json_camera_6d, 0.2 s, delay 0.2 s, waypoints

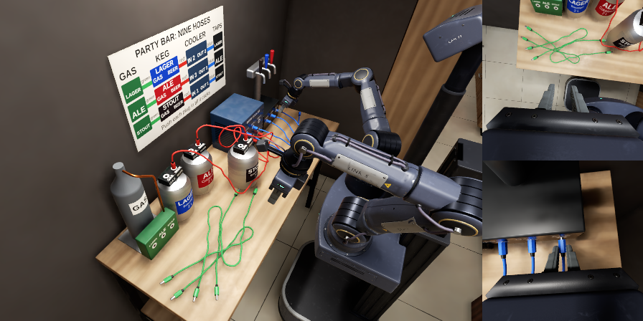R 230 -292 1649, -38 52 77, 50 -59 64, 14. L 94 92 776, -24 63 74, 46 -60 65, 31. Base. Camera 1759, 1 -73 -68
{"right": {"position": [0.230, -0.292, 1.649], "rotation": [-0.780, -0.625, 0.038, 0.501, -0.586, 0.637], "gripper": 0.014}, "left": {"position": [0.094, 0.092, 0.776], "rotation": [-0.853, -0.500, 0.149, 0.465, -0.599, 0.652], "gripper": 0.031}, "base": [0.000, 0.000, 0.000]}

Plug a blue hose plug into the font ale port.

{"right": {"position": [0.220, -0.295, 1.653], "rotation": [-0.776, -0.629, 0.044, 0.507, -0.581, 0.636], "gripper": 0.000}, "left": {"position": [0.094, 0.092, 0.776], "rotation": [-0.854, -0.498, 0.150, 0.464, -0.601, 0.651], "gripper": 0.031}, "base": [0.000, 0.000, 0.001]}
